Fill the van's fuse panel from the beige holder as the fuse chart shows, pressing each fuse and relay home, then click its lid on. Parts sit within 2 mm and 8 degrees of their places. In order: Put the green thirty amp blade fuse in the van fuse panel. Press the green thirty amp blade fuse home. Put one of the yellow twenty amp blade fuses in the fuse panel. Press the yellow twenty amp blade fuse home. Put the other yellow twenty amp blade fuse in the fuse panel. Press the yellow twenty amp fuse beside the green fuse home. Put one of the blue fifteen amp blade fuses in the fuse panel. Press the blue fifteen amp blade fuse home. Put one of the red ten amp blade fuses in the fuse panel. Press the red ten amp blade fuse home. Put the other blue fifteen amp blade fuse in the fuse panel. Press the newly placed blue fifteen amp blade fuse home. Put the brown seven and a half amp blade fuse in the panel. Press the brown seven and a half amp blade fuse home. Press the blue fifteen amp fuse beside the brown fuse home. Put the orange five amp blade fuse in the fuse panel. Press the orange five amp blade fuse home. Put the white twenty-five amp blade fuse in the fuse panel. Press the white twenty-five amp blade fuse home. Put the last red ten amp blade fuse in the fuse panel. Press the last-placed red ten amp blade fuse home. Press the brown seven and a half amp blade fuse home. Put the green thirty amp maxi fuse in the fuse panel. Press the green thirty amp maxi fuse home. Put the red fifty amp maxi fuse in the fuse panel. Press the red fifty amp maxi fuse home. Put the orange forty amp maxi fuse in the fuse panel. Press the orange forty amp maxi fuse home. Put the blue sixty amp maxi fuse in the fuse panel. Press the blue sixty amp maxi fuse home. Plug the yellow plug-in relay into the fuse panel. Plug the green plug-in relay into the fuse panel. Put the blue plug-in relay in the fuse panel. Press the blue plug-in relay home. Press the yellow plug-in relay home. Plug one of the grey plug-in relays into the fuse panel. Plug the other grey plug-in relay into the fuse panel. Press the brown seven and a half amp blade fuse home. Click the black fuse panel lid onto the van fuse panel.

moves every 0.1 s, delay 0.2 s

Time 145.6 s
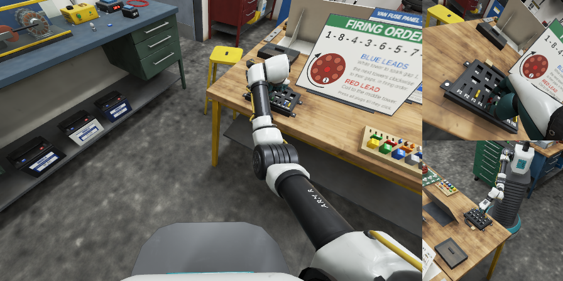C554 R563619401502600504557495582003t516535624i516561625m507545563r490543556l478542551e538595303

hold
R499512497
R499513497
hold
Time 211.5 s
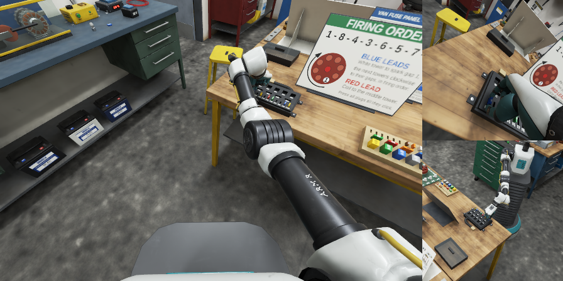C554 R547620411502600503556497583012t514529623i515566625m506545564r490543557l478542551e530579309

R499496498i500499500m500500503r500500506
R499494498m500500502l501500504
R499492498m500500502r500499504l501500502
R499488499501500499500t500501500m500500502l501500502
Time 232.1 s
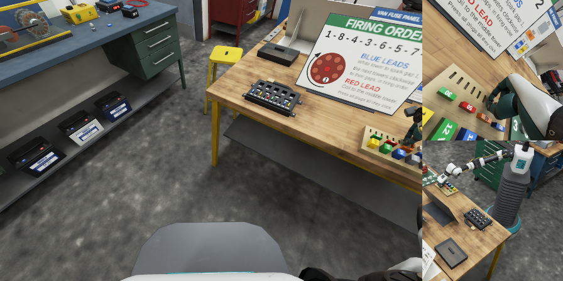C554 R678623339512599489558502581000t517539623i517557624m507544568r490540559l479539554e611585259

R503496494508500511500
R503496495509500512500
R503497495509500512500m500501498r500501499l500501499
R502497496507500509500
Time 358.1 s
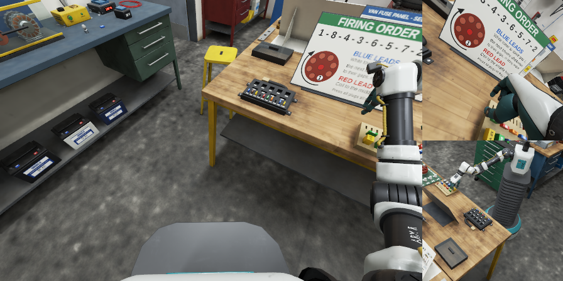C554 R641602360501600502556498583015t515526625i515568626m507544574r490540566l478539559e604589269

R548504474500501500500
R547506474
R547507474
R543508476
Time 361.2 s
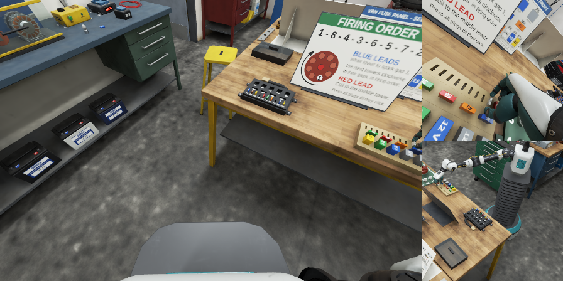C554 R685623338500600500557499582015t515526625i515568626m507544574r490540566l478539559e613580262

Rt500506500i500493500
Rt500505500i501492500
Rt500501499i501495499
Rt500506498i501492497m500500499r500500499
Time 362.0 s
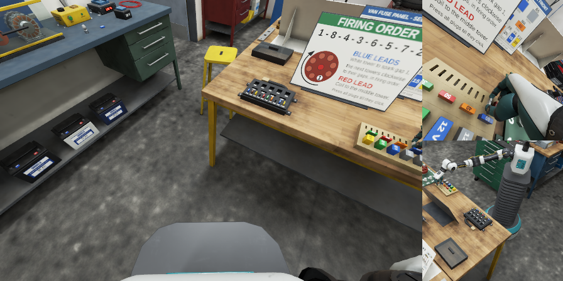C554 R685623338500600501557499582005t515532624i516561625m507544572r490540565l479539558e613580262

Rt501513496m500500497l501500498
Rm500500497r500500497l500500498
hold
Rt502513496m500500497r500501497l500500498
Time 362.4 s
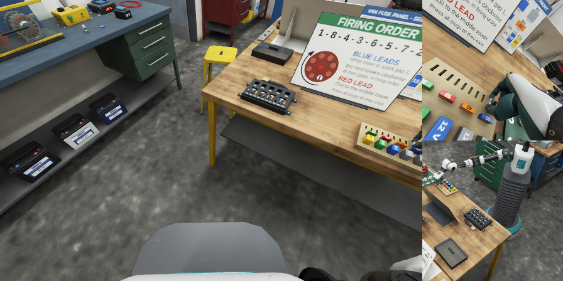C554 R685623338500600500557500582005t515533624i515561625m507544568r490540561l479540555e613580262

R498498498
R498496498m500500497r500501497l500501498
R498493498
R498491498m500501498r500501498l500501498
R498489498
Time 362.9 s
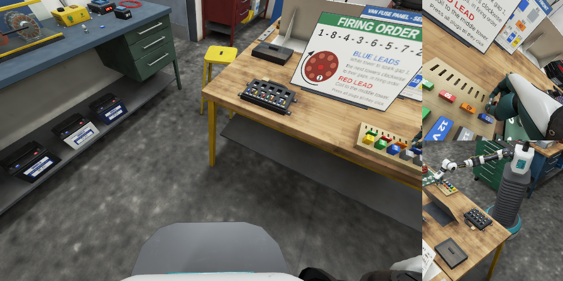C554 R685622338500600500557500582005t515533624i515562626m507544565r490541558l478541553e613580262

R498488498
R498484498m500500499r499501499
R498480498
R492475501
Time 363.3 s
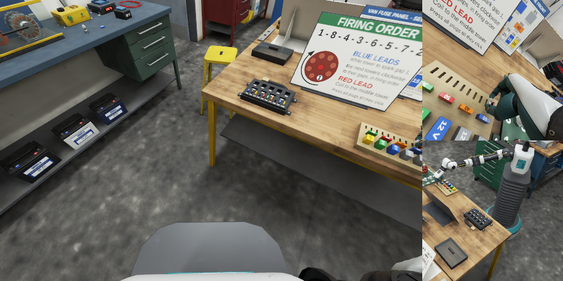C554 R685618338500600500557500582005t515533624i515561626m507545563r490542556l478541551e614578261

R482473506
R468475513
R457479519
R450483523
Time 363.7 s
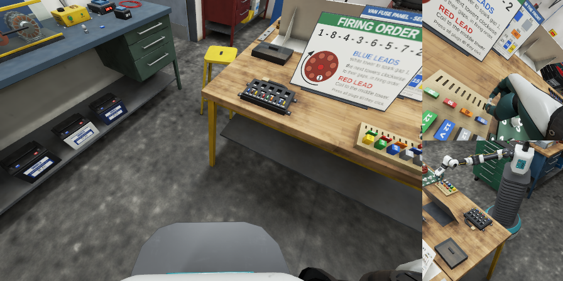C554 R681610340500600500557500582005t515533624i515561626m507545563r489542556l478541551e615577260

R447487524501499500500
R447489524
R447490525
R446491526
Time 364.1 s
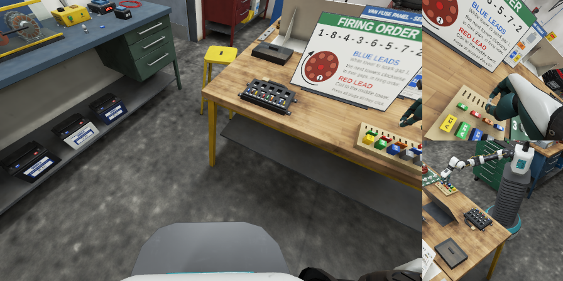C554 R659604350501600501557499582005t515533624i515561626m507545563r489542556l478541551e612582260

R446493526500499500500
R446494525
R446495525501498500500
R446496525
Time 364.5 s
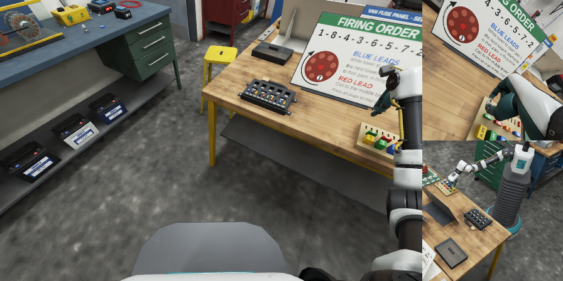C554 R638601361501600501556498583005t515533624i515561626m507545563r489542556l478541551e601592273

R447497525
R446498525500499499500
R447499525
R447500525
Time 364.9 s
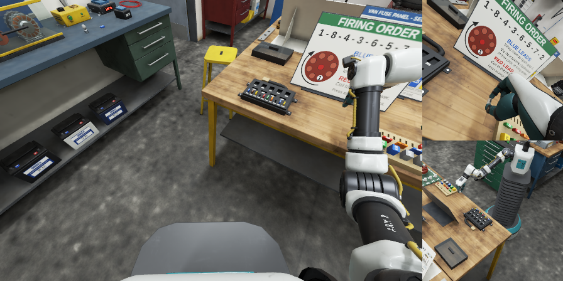C554 R617601371501600502555497584005t515533624i515561626m507545563r489542556l478541551e584597286

R447501525501499500500
R446503525
R446505525
R449505524
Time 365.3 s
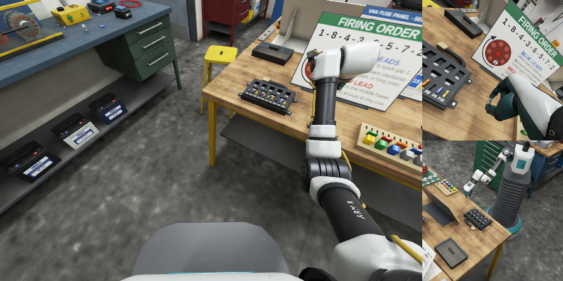C554 R596602381502600503554497584005t515533624i515561626m507545563r489542556l478541551e564599295

R452507522
R459508519501499499500
R466509516
R475509511
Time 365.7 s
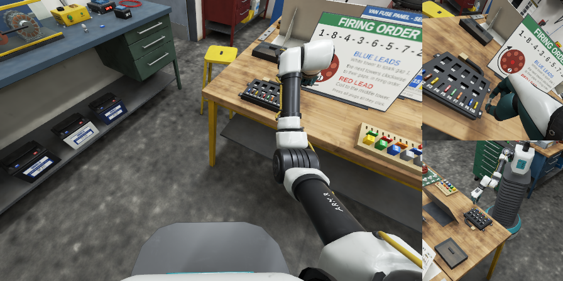C554 R577605391502600503553496584005t515533624i515561626m507545563r489543556l478541551e548597300

R484509506
R491507503
hold
hold
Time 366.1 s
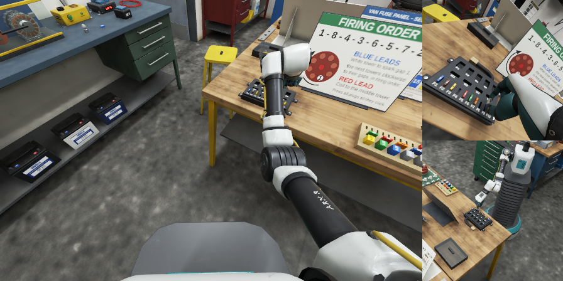C554 R570609394502600503553496585005t515533624i515561626m507545563r489542556l478541551e543596301

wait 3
R500498499
hold
R500498499
hold
hold
R500505499499501500500t501518493i503481493
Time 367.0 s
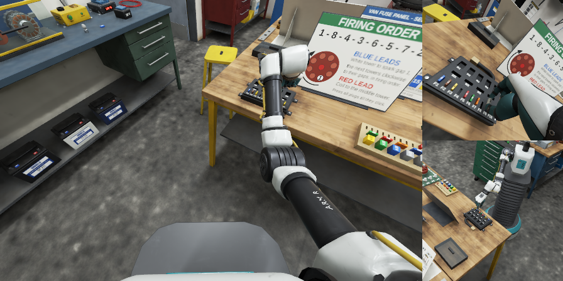C554 R570610395502600504553496585005t515533624i515561626m507545563r489543556l478541551e543596301

R500512499t502519493i504480493
R500515499t502520493r500501500
R500512499t502519493
R499509499
R499506499
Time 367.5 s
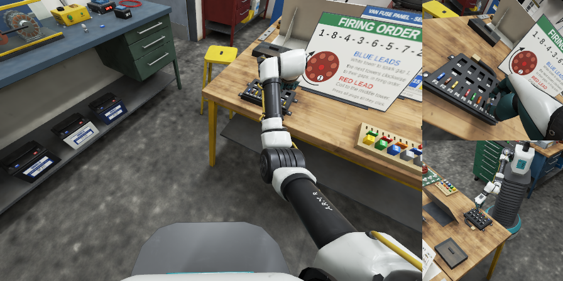C554 R570615395502600502554497584005t515533624i518561626m507545563r490543556l478541551e543598300

hold
R499499499
Rt505519494i501479492
hold
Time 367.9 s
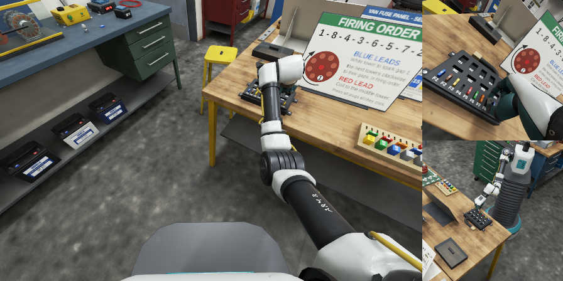C554 R570617395502600503554497584004t514534624i518561626m507545563r490543556l478541551e543599299

hold
R499492499500502501500t504517494i502482493
R499487499500503501500t503516494i502483494
R498484499500505500500t502515495i501484495
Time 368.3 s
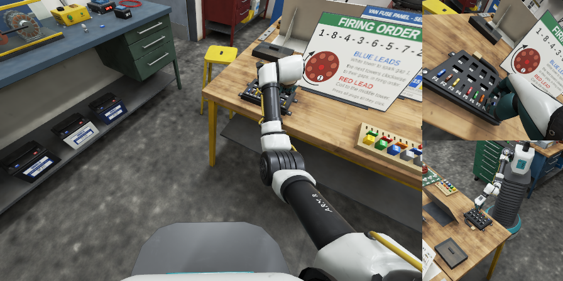C554 R570617395502600503554497584005t516533624i517561626m507545563r490543556l478541551e543599299

R496488500500507499500i501485495
R490491505500507500500t501514496
R484495509500506500500i502486495
R479497512500506500500t501513496
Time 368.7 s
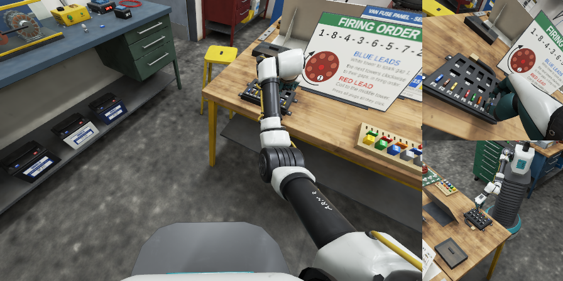C554 R570613395502600503559497580005t517533624i515561626m507545563r490543556l478541551e542596301

R478498512500505499500
R478498512501505500500
R479498511501505500500
R480501511500505500500
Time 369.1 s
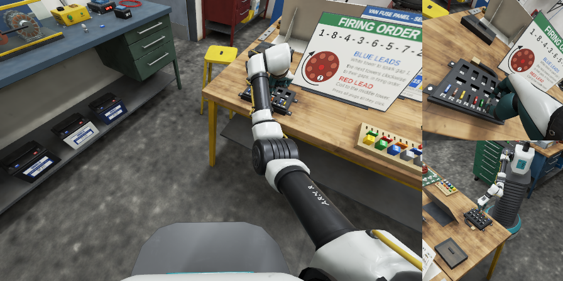C554 R562612400502600502566497575005t517532624i515561626m507545563r490543556l478541551e535589305

R483503510500504500500
R489508506
R495512501
R499511498
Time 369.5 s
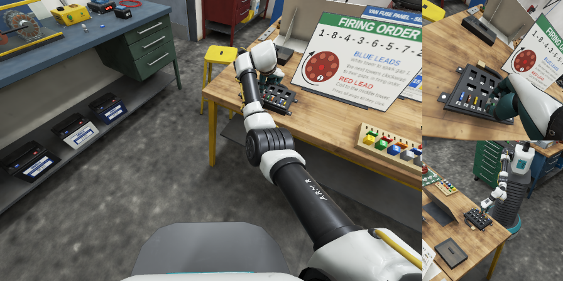C554 R554614405502600502571497570005t517532624i515561626m507545563r490543556l478541551e531583308

R500509498
hold
hold
R499500499t500513496i502487496
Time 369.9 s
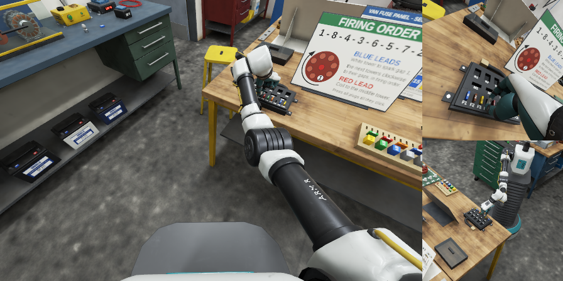C554 R554618405502600503571497570005t517533624i515561626m507545563r490543556l478541551e532585307

hold
hold
R499490498
R499484498500498500500
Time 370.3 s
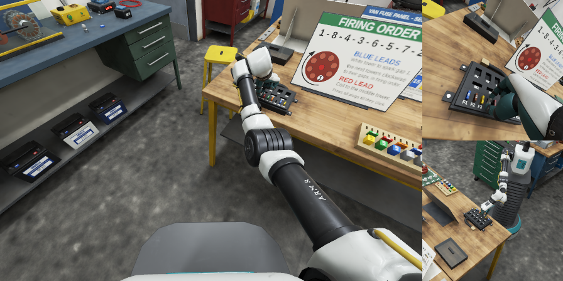C554 R554619405502600502571497570005t516533624i515561626m507545563r490543556l478541551e532585307

R500481498500495500500
R503485496500493499500
R509490493500493499500
R515495489500494500500
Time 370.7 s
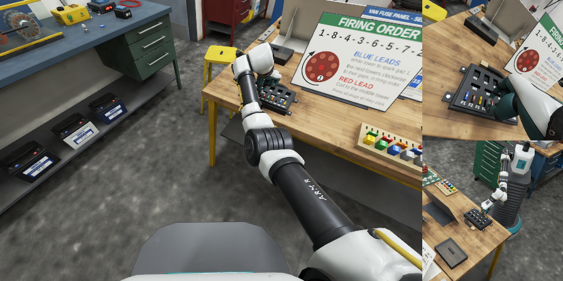C554 R554614405502600502568497573005t516533624i515561626m507545563r490543556l478541551e532585307

R519497487500494500500
R520498486500494500500
R520498485500495500500
R518498486500495500500
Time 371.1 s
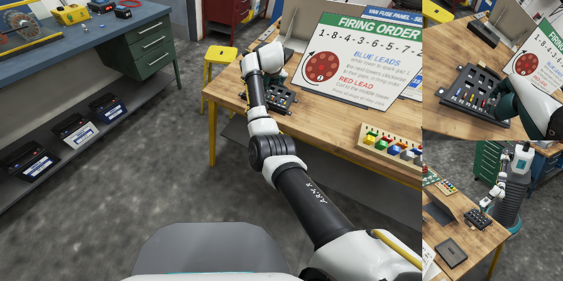C554 R561612401502600503561497579005t516533624i515561626m507545563r490543556l478541551e537591304

R517499487500495500500t499513496
R515502489500496500500
R509507493
R503510497500499500500
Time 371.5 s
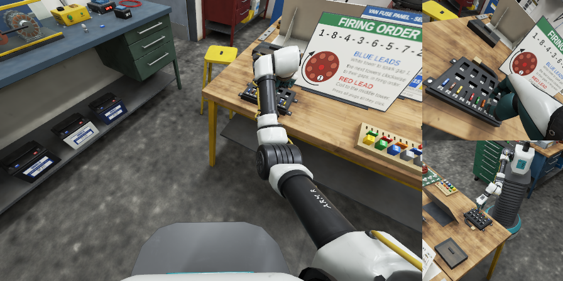C554 R568612396502600503555497583005t515533624i515561626m507545563r490543556l478541551e542597301

R499509499
R498506499
R499503499
Rt502513496
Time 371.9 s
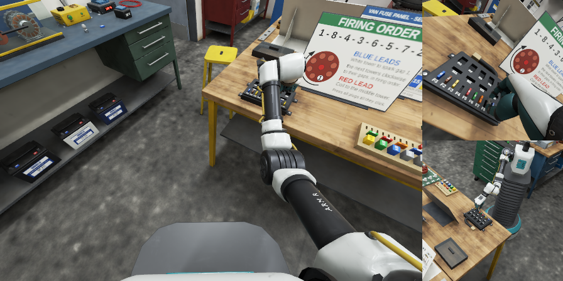C554 R570616395502600503554497584005t514533624i515561626m507545563r490543556l478541551e543599299

hold
hold
R498498499500504500500t503515495i503484494
R498499499500507500500
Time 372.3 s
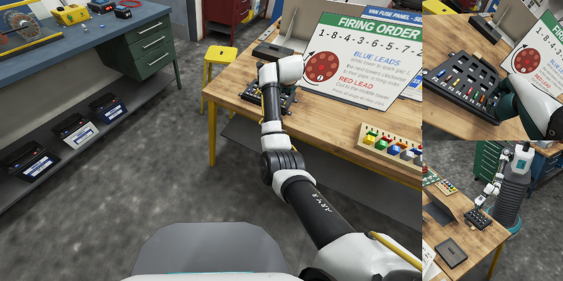C554 R570617395502600503554497584005t514533624i515561626m507545563r490543556l478541551e543599299

R498501499500506500500t503516495
R499502499i502485495
hold
R500499499
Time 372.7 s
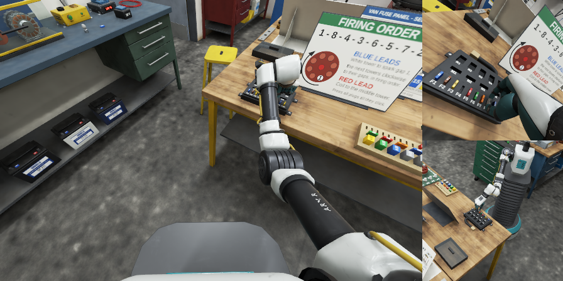C554 R570618395502600502560497580006t515532624i516560625m507545563r490543556l478541551e542598300

hold
hold
R499498499
R499497499
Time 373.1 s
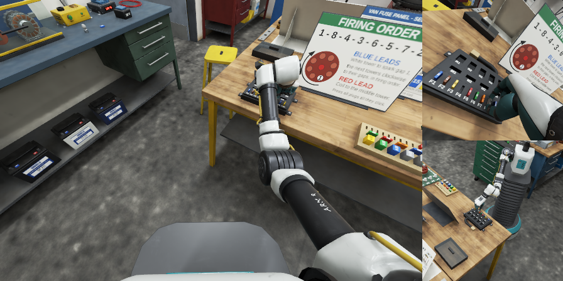C554 R570619395502600502560497580006t515532624i516561625m507545563r490543556l478541551e542598300

R499495499
R499493499
R498493499
R498495499
R498498499
R499502499
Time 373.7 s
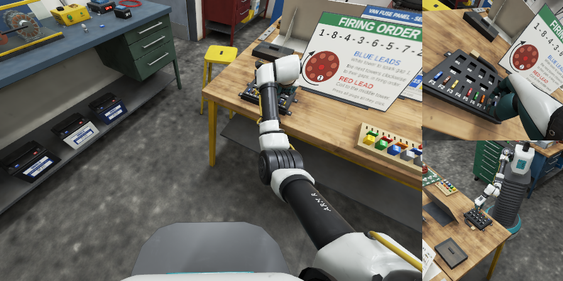C554 R570617395502600503560497580006t515532624i516561625m507545563r490543556l478541551e542598300

R499502499
R500502499
hold
hold
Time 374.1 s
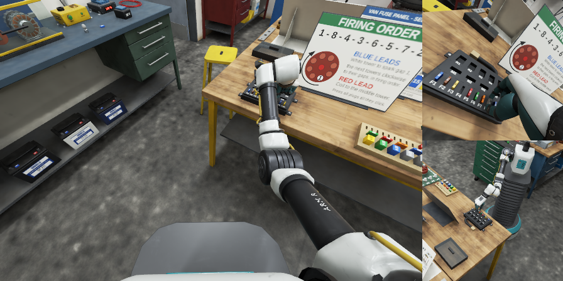C554 R570618395502600502560497580006t515532624i515561625m507545563r490543556l478541551e542598300

hold
hold
R499491499
R498484499500501500500t503515495i502486495
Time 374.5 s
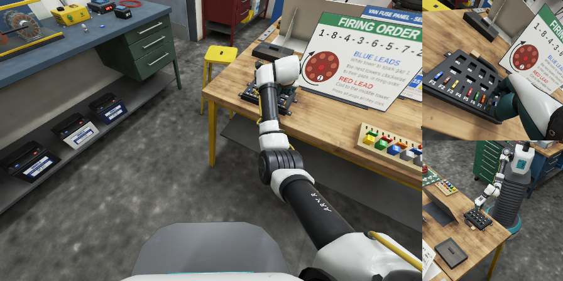C554 R570618395502600503560497580005t515532624i515561625m507545563r490543556l478541551e542598300

R493481503500502500500
R486485506500502500500
R481490510500502499500t501514496i502487496
R478495512
